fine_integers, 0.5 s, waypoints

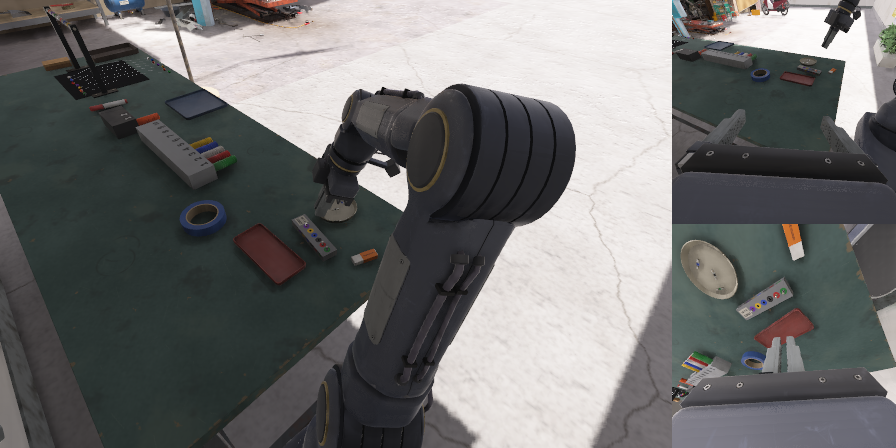R 336 -474 165, 35 15 -93, -66 74 -12, 8. L 420 69 237, 20 -89 -40, -98 -18 -10, 110. Camera 18 -68 630, 40 -58 -70, -82 -57 0
33565,-47427,16532,-10075,25642,224,752,42005,6916,23650,16457,-14669,11724,11000

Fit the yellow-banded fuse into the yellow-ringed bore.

35143,-49222,9841,-16018,28022,-2505,876,42005,6922,23651,16447,-14671,11735,11000
